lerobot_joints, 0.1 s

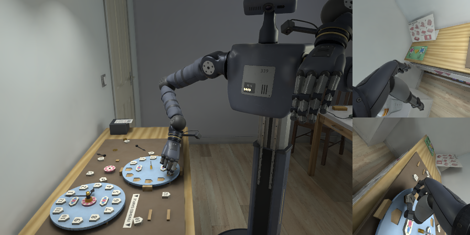R joints -9 70 -41 129 5 -40 29, 346 -268 48, 20 -22 -96, 75 66 0, 13, tips 18 27 107, 17 66 108, 6 45 63, -10 42 56, -22 42 51. L joints 89 64 -55 122 76 -98 52, 475 268 456, 0 0 -100, -100 0 0, 96, tips 15 12 123, 21 -106 124, 4 -106 125, -12 -107 122, -28 -104 102. Torso joints 807. Base. Camera 1042 403 607, -71 -64 -30, -66 75 -2
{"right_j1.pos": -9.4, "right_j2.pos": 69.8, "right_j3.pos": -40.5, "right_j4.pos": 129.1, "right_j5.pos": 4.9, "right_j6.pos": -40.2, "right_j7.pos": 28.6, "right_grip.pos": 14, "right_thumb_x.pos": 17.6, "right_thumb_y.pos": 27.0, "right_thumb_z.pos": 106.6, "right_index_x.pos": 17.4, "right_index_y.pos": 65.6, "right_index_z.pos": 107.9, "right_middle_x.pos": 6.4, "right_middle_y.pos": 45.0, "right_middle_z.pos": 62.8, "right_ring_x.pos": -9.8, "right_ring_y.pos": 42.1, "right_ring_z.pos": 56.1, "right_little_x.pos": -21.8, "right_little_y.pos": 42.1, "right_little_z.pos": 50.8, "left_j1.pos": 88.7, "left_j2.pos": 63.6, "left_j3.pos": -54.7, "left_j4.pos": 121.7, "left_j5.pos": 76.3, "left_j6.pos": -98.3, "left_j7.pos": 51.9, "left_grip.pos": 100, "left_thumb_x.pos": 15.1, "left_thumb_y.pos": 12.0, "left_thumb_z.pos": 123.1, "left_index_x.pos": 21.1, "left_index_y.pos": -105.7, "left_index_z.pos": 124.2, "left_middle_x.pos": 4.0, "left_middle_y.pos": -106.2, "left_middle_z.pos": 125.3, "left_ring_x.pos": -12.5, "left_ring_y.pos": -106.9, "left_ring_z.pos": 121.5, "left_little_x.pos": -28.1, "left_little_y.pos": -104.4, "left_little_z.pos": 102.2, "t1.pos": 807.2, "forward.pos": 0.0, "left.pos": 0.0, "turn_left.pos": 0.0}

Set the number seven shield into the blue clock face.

{"right_j1.pos": -9.3, "right_j2.pos": 69.5, "right_j3.pos": -40.7, "right_j4.pos": 128.5, "right_j5.pos": 4.9, "right_j6.pos": -39.8, "right_j7.pos": 28.3, "right_grip.pos": 0, "right_thumb_x.pos": 18.1, "right_thumb_y.pos": 31.3, "right_thumb_z.pos": 104.2, "right_index_x.pos": 18.4, "right_index_y.pos": 58.7, "right_index_z.pos": 105.3, "right_middle_x.pos": 6.4, "right_middle_y.pos": 45.1, "right_middle_z.pos": 62.8, "right_ring_x.pos": -10.3, "right_ring_y.pos": 41.5, "right_ring_z.pos": 56.9, "right_little_x.pos": -21.4, "right_little_y.pos": 42.1, "right_little_z.pos": 50.6, "left_j1.pos": 88.7, "left_j2.pos": 63.6, "left_j3.pos": -54.7, "left_j4.pos": 121.6, "left_j5.pos": 76.3, "left_j6.pos": -98.3, "left_j7.pos": 51.9, "left_grip.pos": 100, "left_thumb_x.pos": 15.1, "left_thumb_y.pos": 12.0, "left_thumb_z.pos": 123.1, "left_index_x.pos": 21.1, "left_index_y.pos": -105.7, "left_index_z.pos": 124.2, "left_middle_x.pos": 4.0, "left_middle_y.pos": -106.2, "left_middle_z.pos": 125.3, "left_ring_x.pos": -12.5, "left_ring_y.pos": -106.9, "left_ring_z.pos": 121.5, "left_little_x.pos": -28.1, "left_little_y.pos": -104.4, "left_little_z.pos": 102.2, "t1.pos": 807.2, "forward.pos": 0.0, "left.pos": 0.0, "turn_left.pos": 0.0}
